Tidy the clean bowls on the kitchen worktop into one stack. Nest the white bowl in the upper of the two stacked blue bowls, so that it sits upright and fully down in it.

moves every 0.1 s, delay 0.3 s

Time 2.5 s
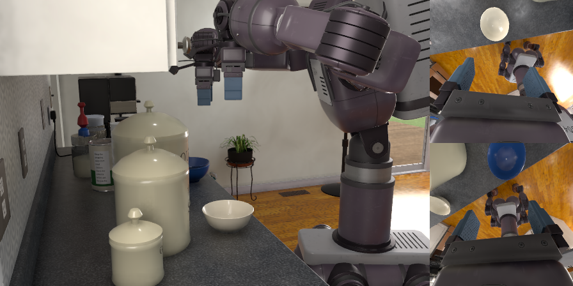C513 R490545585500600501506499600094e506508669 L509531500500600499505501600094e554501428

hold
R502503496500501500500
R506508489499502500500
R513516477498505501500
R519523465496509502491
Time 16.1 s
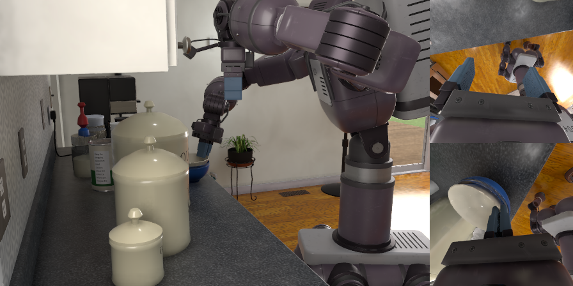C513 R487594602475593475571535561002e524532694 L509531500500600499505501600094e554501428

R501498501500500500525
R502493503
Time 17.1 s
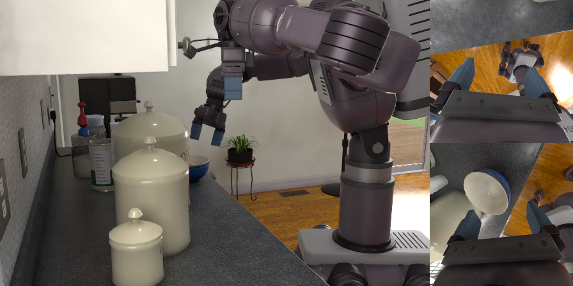C513 R489579604474593474571536560092e525523698 L509531500500600499505501600094e554501428

hold
R500500500
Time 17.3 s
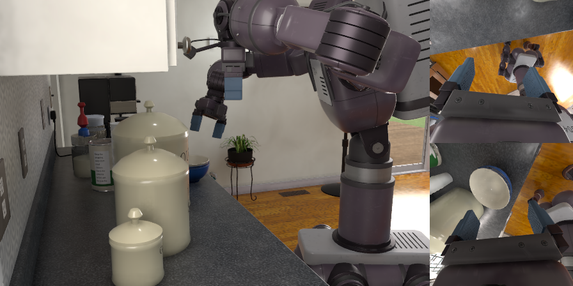C513 R490574604474593474571537560094e526520699 L509531500500600499505501600094e554501428

hold
hold
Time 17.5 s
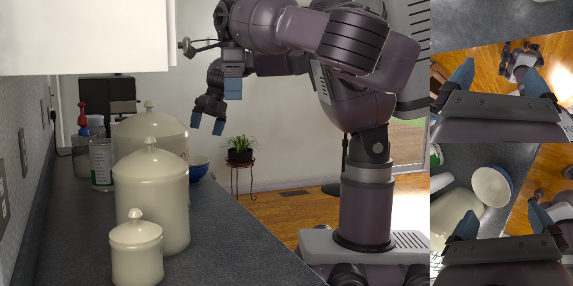C513 R490572604474593474571536560094e526519699 L509531500500600499505501600094e554501428

hold
hold
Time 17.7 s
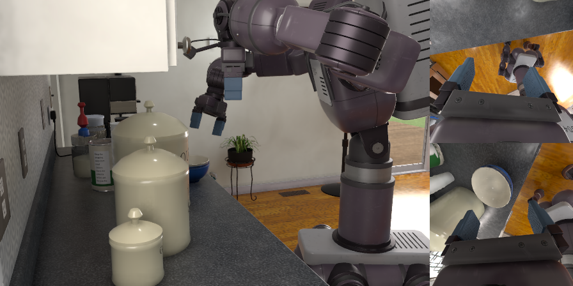C513 R490572604474593474571536560094e526519699 L509531500500600499505501600094e554501428

hold
hold
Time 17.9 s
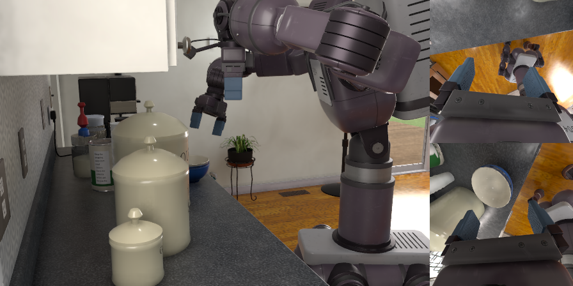C513 R490572604474593474571536560094e526519699 L509531500500600499505501600094e554501428

hold
hold
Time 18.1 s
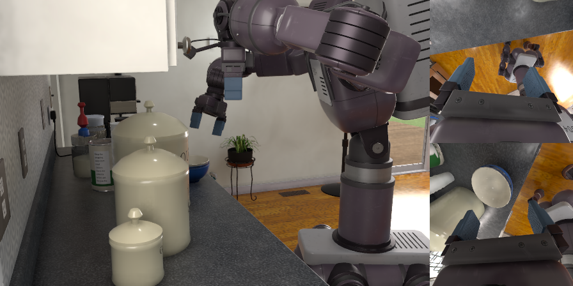C513 R490572604474593474571536560094e526519699 L509531500500600499505501600094e554501428

hold
hold
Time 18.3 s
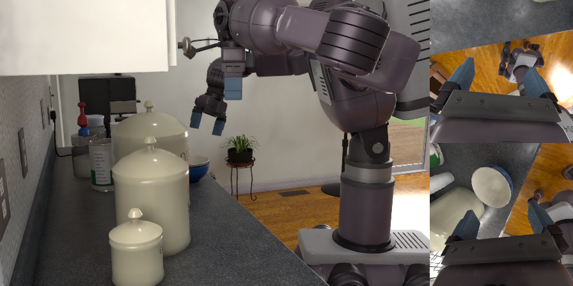C513 R490572604474593474571536560094e526519699 L509531500500600499505501600094e554501428

done
